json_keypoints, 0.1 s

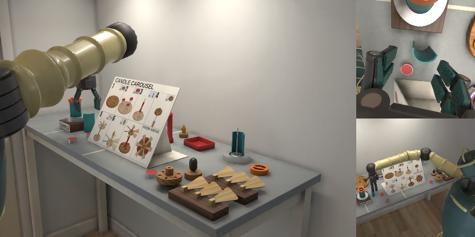R 808 293 982, 0 -1 -100, 89 -46 1, 75. Camera -296 -882 1317, 82 52 -24, 53 -85 0
{"arm": {"points": [807.2, 293.7, 1102.0, 765.4, 314.8, 981.7, 849.9, 270.8, 982.3]}}

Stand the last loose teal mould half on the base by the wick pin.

{"arm": {"points": [806.8, 293.1, 1101.7, 765.6, 314.7, 981.2, 850.0, 270.6, 982.1]}}
